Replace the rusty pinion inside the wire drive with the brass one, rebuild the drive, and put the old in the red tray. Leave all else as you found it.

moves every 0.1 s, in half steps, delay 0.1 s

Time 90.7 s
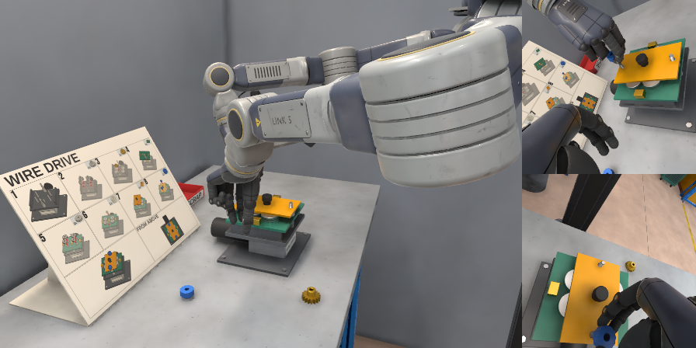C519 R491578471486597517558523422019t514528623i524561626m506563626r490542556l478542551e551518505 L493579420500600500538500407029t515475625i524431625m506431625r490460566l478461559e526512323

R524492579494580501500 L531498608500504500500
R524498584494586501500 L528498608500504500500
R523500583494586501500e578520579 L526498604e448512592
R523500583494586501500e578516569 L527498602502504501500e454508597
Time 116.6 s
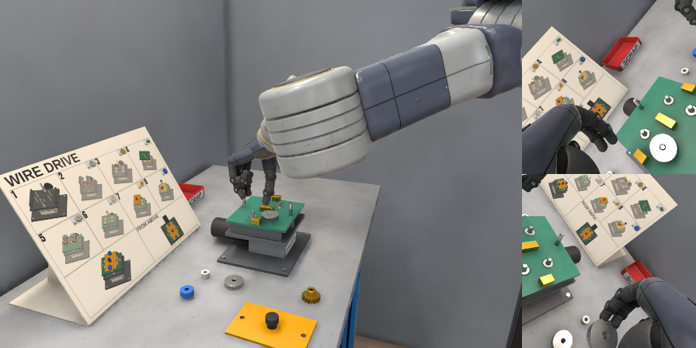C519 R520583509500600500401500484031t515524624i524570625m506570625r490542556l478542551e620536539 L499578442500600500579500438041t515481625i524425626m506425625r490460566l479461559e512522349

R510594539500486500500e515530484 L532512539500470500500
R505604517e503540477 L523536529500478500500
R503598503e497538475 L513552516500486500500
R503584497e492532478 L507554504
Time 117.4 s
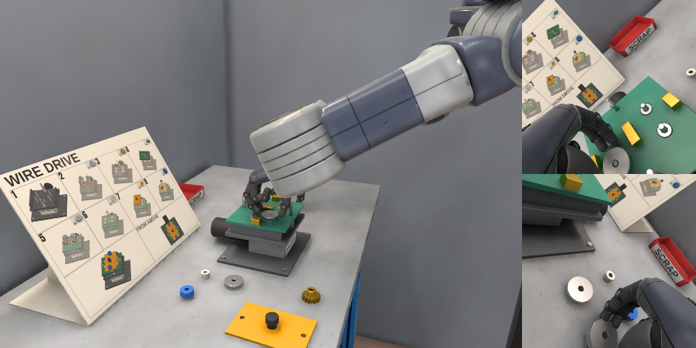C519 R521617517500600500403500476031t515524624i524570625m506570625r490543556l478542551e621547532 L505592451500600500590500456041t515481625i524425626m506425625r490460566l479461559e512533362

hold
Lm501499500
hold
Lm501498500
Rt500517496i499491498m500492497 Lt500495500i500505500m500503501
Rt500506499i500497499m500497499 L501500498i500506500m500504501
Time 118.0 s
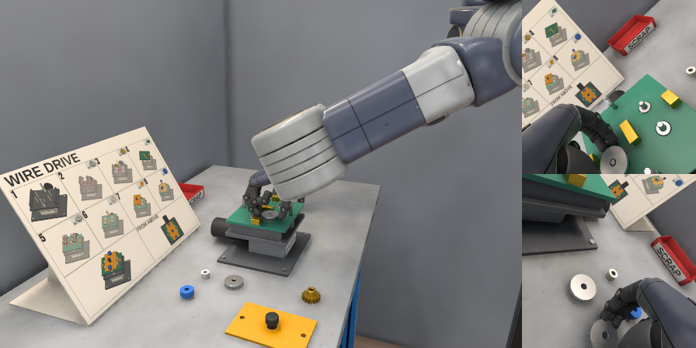C519 R521618517500600500403500476031t515524624i524570625m506570625r490543556l478542551e621548532 L505593451500600500590500456038t515480625i524426626m506427625r490460566l479461559e512533362

Rt500499500i500501500m500501500 Lt500495500i500506500m500505500
Rt500498500i500502500m500502500 L501500496t500501500i500506500m500501500
R501496498t500498500i500503500m500503500 L501500496t500494499i500503499m500503499
R501478498m500502500 Lt501485496i499506498m500507497r500499498l500499498
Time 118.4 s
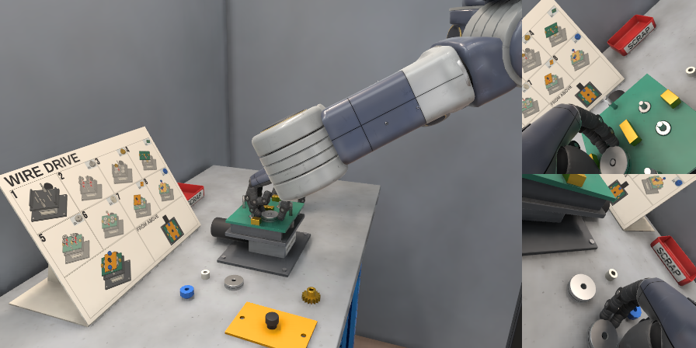C519 R521617517500600500403500476036t515521624i524572625m506572625r490543556l478542551e621547532 L505593451500600500590500456034t515479625i524431626m506429626r490460566l479461559e512533362

R501454498i500501500 Lt501481496i499507498m500509497r500500497l501500497
R501430498r500498502l500499501 Li499508498r500500497l501499497
R501410498r500498506l501498505e503462525 Lt501483496r500500497l501499498
R501398493500496500500r500500505l500499504e496454530 L500496497i498509498r500500497l500500498
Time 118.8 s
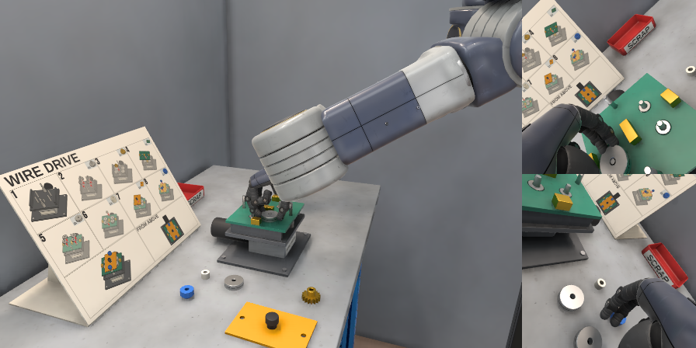C519 R521603517500600500403500476038t515520624i524573625m506573625r490541558l478540553e623542536 L505593450500600500590500456031t515477624i524431625m506430625r490460562l479460556e512533362

R498394483500492500500r500500503l501498503e490454528 L500492497r500500497l500500498
R491402464497484500500r500500502l500499504e474456525 L501482498
R485414446497474500500r500500502 L501472498r500499497l500499498
R480442432500468500500r500500502l500501503 L501458498t501482496l500499498e490478500
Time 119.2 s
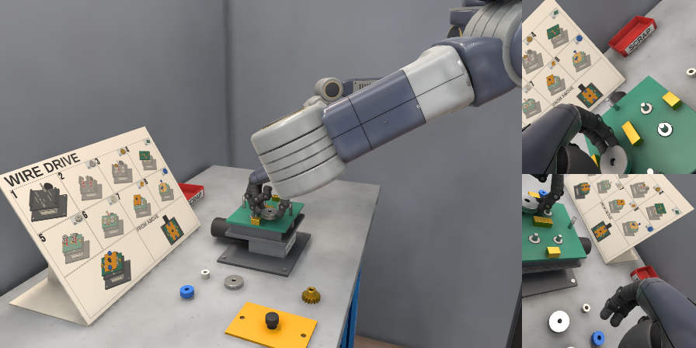C519 R519580508499600499408499461038t515520624i524573625m506573625r490541563l478539558e618532541 L505588450500600500590500456031t515477624i524430625m506430625r490459558l479460553e511532362

R478468425500464500500r500500502l501500502 L499446494r500499498l500499498e489472494
R478486423499462502500r500500502l501500501 L487450474500508500500r500499498e497470466
R478496423499462502500 L475462451500516500500t502480495i499511498m499510497l500499499e506466430
R479498421499464502500r500499501 L463478431500524500500t502478493i499512497m499511496r499499499e520466403
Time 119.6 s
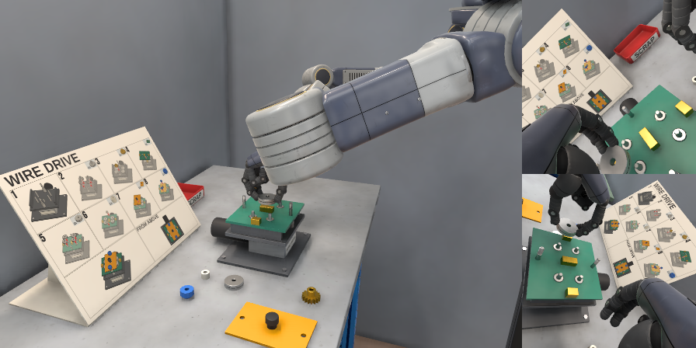C519 R514578494499600499421499439038t515520624i524573625m506573625r490541565l479539560e605530541 L502580445500600500587500451031t515477624i524430626m506430625r490458556l478459551e511525354

R479498421499464502500r500499501 L456494418500528500500t502477493r499498499e533464393
R478498423499462502500 L453500412501528498500e543460393
R478498423499462502500 L451500414501530498500e546452406
R478500425499464502500 L451504414500530500500e545450423
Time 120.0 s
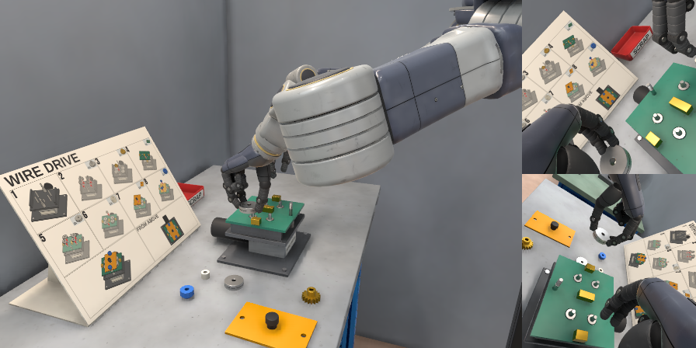C519 R508577474499600498444498417038t515520624i524573625m506573625r490540566l479539560e590530537 L490579425500600500572500431030t515476624i524431626m505431625r490457556l478458551e519516331

R480502427499464502500 L453514418500528500500e538454444
R482518434499468502500 L457534426502526501500e529472464
R486538447499474502500 L464554437502522501500
R493552471499486502500 L476574457499516502500
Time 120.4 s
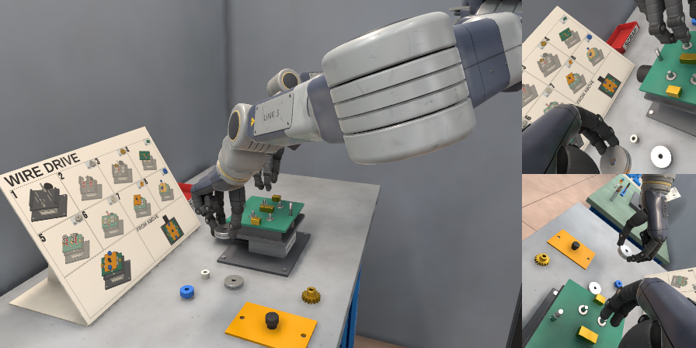C519 R504582462499600497463497407038t515520624i524573625m506573625r490540566l479539560e577532529 L481587411500600501560500420030t515476624i524431626m505431625r490457556l478458551e527510321

R499554492499496502500 L487586474499510502500
R503544503 L498592490e497552516
R505530504 L503590500e495552522
R504516501 L503576503e495546522
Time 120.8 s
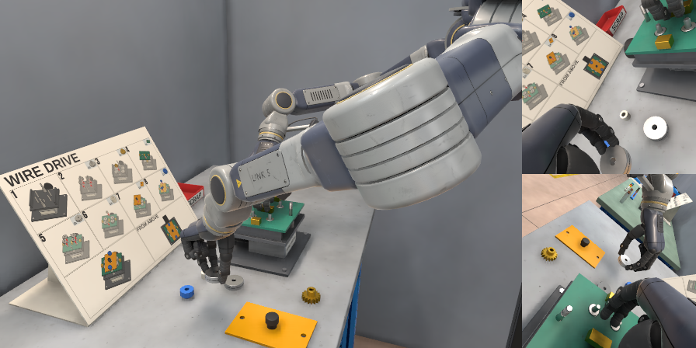C519 R504592461499600497464496407038t515520624i524573625m506573625r490540566l479539560e578537526 L479609407500600500556500417030t515476624i524431626m505431625r490457556l478458551e527520324

L503558500
L503538500
L503524500
L503510500
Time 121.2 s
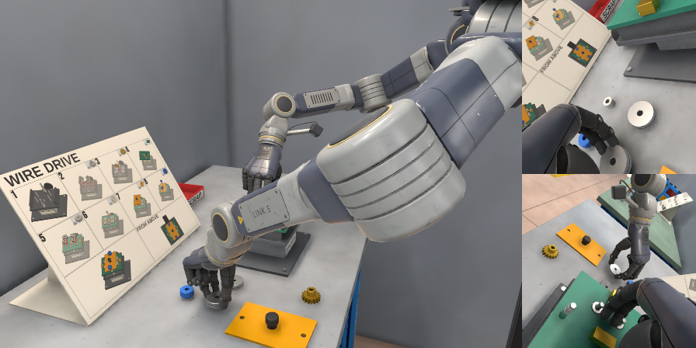C519 R504593461499600497464497407038t515520624i524573625m506573625r490540566l479539560e578538526 L479617407500600500556500417030t515476624i524431626m505431625r490457556l478458551e527527327

hold
L503498503
hold
Rt500504500i500496500m501496500 Lt501483496i498510498m501508498
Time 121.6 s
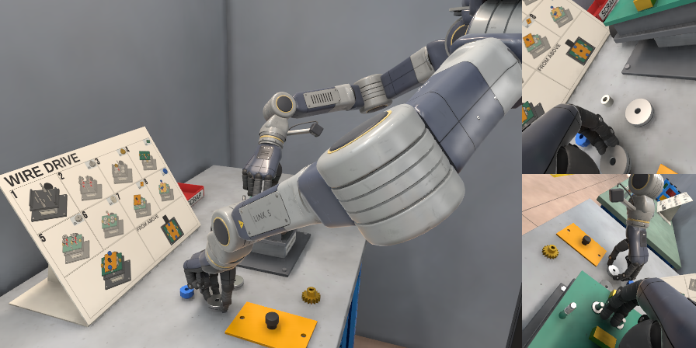C519 R504592461499600497464497407038t515520624i524573625m506573625r490540566l479539560e578538526 L479618407500600500556500417030t515476624i524431626m505431625r490457556l478458551e527527327

R502498501t500505500m501495500 Lt500494499i499503499m500503499
R500500503t500505500i500495500m500495500 L503498500t500501500i500499500m500499500
Rt500504500i500495500m500495500 Lt500502500i500498500m499498500
R503500503t500504500i500496500m500495500 L503494500t500502500i500497500m500497500
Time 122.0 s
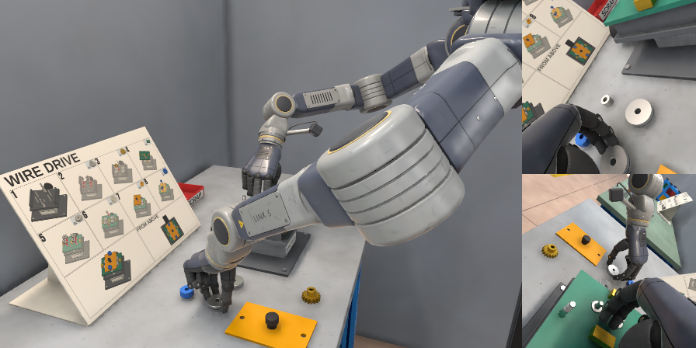C519 R503593461499600497464497407026t515526624i524567625m506567625r490540566l479539560e578538526 L479618407500600500556500417035t515479624i524429626m505429625r490457556l478458551e527527327

Rt500504500i500495500m500495500 L503476500
Rt500504500i500495500m500495500 L503456500t500501500
Rt500504500i500495500m500495500 L504434498500502500500r500501502l500500502
Rt500504500i500495500m500495500 L507418495500504500500r500502506l501502505e498444480
